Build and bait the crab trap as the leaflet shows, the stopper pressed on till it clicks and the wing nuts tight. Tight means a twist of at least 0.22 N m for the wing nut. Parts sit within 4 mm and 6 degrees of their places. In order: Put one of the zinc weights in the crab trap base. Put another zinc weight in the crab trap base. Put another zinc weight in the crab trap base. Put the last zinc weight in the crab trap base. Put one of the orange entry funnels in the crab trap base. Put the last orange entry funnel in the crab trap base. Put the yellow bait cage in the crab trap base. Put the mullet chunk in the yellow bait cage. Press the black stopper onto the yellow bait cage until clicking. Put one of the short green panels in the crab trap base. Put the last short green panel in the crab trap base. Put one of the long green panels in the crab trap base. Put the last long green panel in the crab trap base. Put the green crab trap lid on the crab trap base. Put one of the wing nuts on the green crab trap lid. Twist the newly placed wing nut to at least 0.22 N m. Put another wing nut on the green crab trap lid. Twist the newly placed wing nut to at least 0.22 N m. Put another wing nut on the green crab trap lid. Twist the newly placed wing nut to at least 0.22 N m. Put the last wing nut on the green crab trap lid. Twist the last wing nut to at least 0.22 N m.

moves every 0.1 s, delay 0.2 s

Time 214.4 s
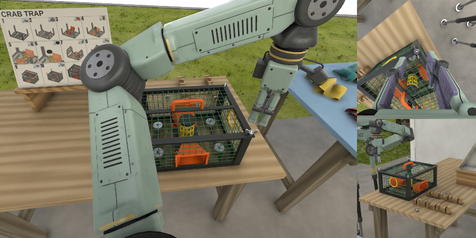C544 R557576329500600501457501410039e472545319 E476544

B522513488
B531518483
B539522478
B546525474
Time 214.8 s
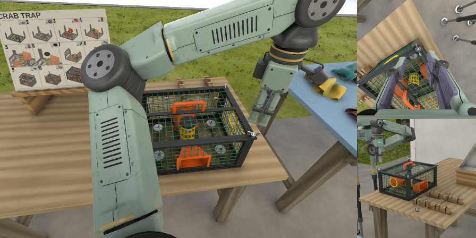C544 R557576329500600501457501410039e472545320 E476544

B551528472
B556531469
B558532468
B561533466
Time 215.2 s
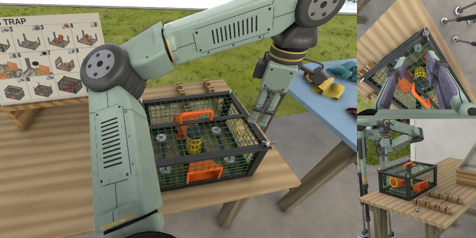C544 R557576329500600501457501410039e472545320 E476544

B559532467
B557531469
B555530470
B549527473
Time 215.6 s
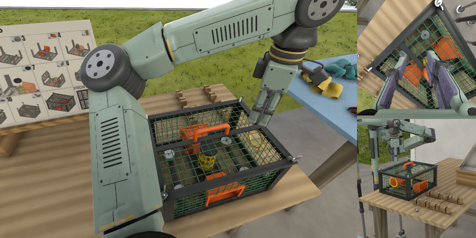C544 R557576328500600500457500410039e472545319 E476544

B544524475
B537521479
B529517484
B521512488
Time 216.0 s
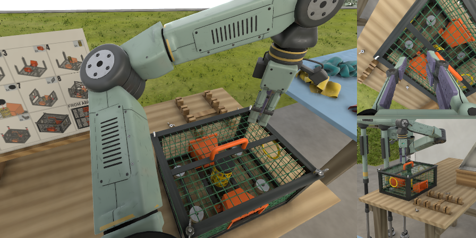C544 R557576329500600501457500410039e472545319 E476544

B511506493
hold
hold
hold
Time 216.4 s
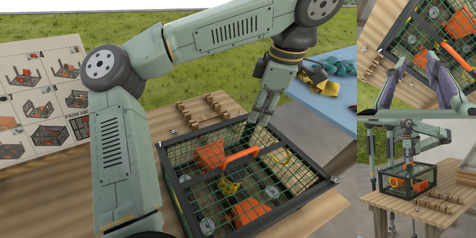C544 R557576328500600500457500410039e472545319 E476544

hold
hold
hold
R485505510500499500503
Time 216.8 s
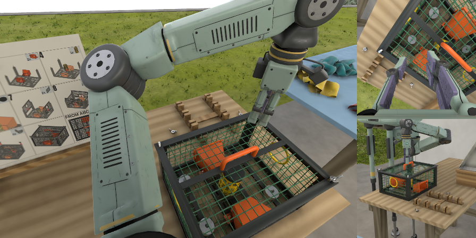C544 R557576328500600501457501410039e472545319 E476544

R468511521500498500500
R456516529500497500500e461506487
R449519533500497500500e457504482
R449520533500497500500
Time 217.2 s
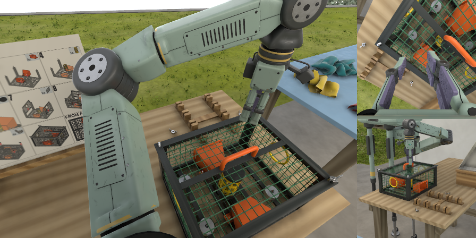C544 R550578333500600501458501409042e466547319 E476544

R449524534500496500500e464510483
R451530532500497500500e468506481
R453534530500497501500e472512484
R457539528500497500500
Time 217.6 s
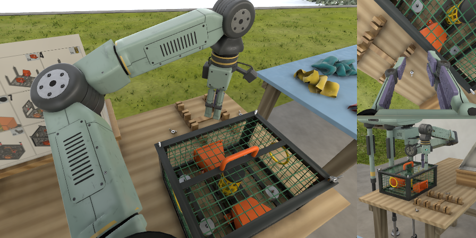C544 R528587347501600500463500407042e449551311 E476544

R460543527500497500500
R463543525501497501500
R467541522501498501500
R477534515
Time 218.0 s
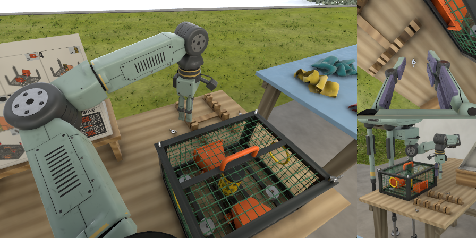C544 R509604359501600499467500406042e438559306 E476544

R486527509500499500500
R494514504
hold
hold
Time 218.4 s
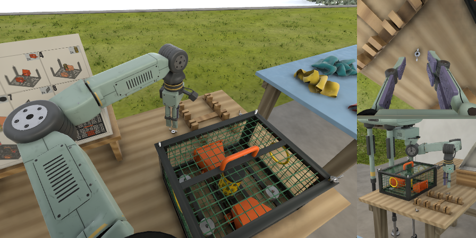C544 R498619366500600499469500405043e434567304 E476544

hold
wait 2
R501500500
hold
hold
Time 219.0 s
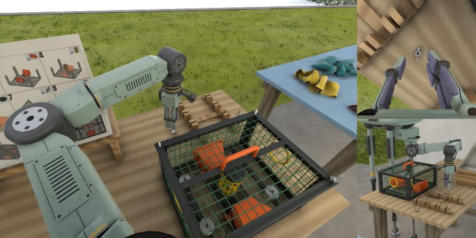C544 R498620367500600500469500405042e434567304 E476544

R500500499
hold
hold
R499514499501505500500
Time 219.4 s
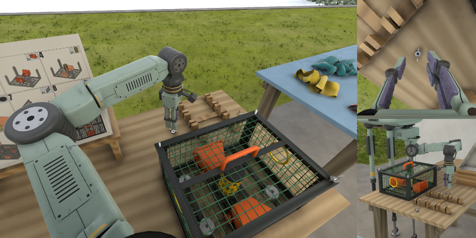C544 R498620366500600500469500405042e434567304 E476544

R498528498501509500500
R498533498500507500500
R499529499
R500517500
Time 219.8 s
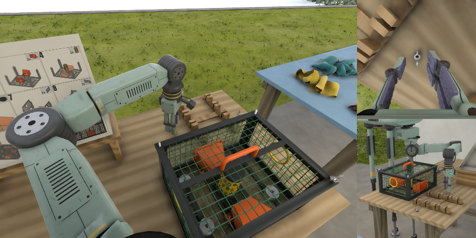C544 R497628366500600500462500408042e433570303 E476544

hold
hold
hold
R500500500500500500460
R500500500500500500460
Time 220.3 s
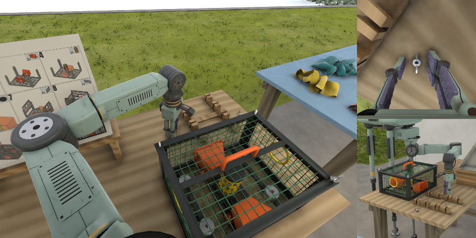C544 R497634366500600500461500408042e432574303 E476544

R500500500500500500460
R500500500500500500464
hold
hold
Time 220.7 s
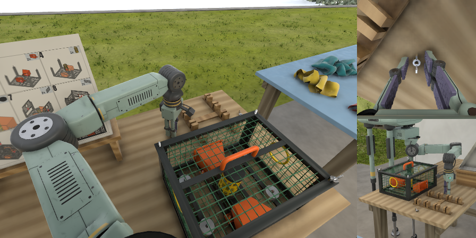C544 R497634366500600500461500408027e432574303 E476544

hold
hold
hold
hold
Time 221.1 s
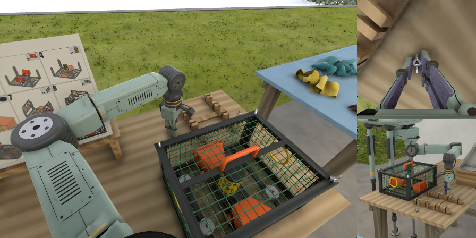C544 R497634366500600500461500408014e432574303 E476544

hold
hold
R499485496
R498468490500499500500
R495455479500498500500
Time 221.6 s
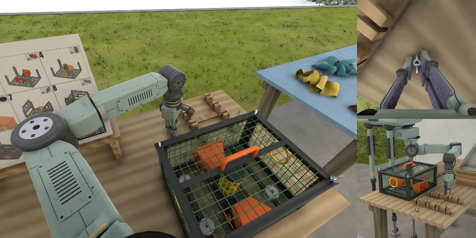C544 R497634366500600500461500408013e432574303 E476544

R493452469500496500500
R492451464499495500500
R492452462499495500500
R492452460499495500500
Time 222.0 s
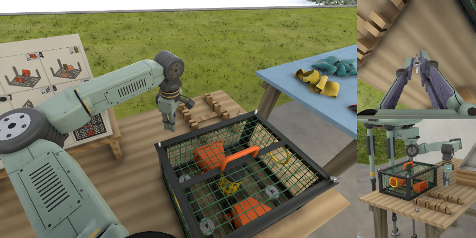C544 R495617357500600502464501407013e428565297 E476544

R492453459498495500500
R491455456498494499500
R491461455498494499500
R490466453499494500500
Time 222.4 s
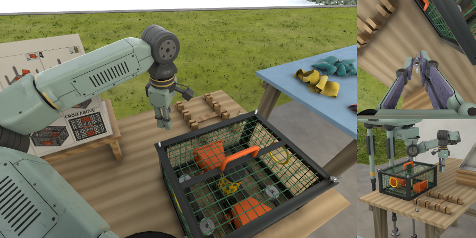C544 R492596340500600501471501404013e423555286 E476544

R491474455499494500500
R493489466498496500500
R495500478498497500500
R498504490
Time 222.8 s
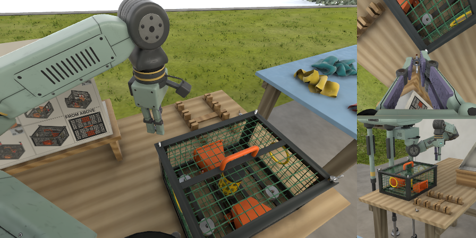C544 R488582321500600502480502402013e418548271 E476544

hold
R500500500
hold
R501500501
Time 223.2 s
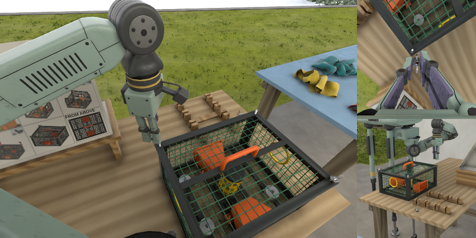C544 R487582315500600500482500402013e416549267 E476544

R506504505
R510508508
R508512506
R503513502
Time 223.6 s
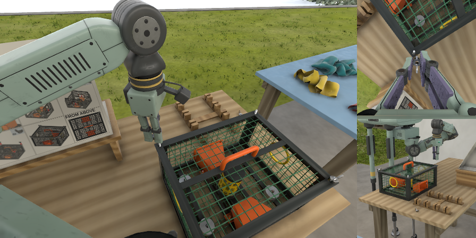C544 R489583317500600500482500402013e416549268 E476544

R500510500501500500500
R500506500501502500500
R500504500500508500500
R500504500500515500500e500497497
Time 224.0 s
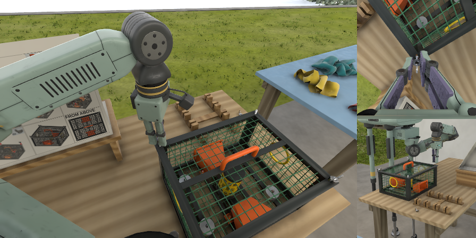C544 R490588318500600500482500402013e417550270 E476544

R500504500500519500500e500496497
R500502499500518500500
R500502500500511500500
hold
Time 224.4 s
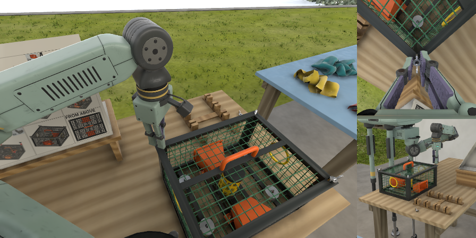C544 R490590318500600500460500408013e416550270 E476544

hold
hold
R500502500
R500505500500500500524
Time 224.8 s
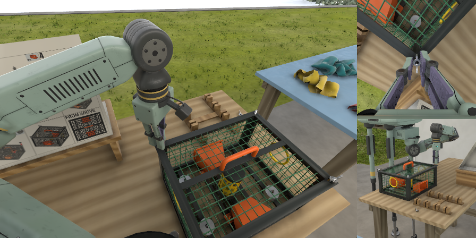C544 R490590318500600500455500411013e416552271 E476544

hold
hold
R500500500
hold
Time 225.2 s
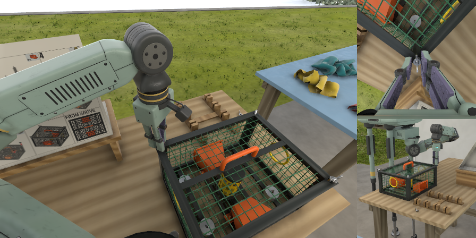C544 R490591318500600500455500411021e416553271 E476544

hold
R501500498
R508500488500497500500
R514501477500494500500
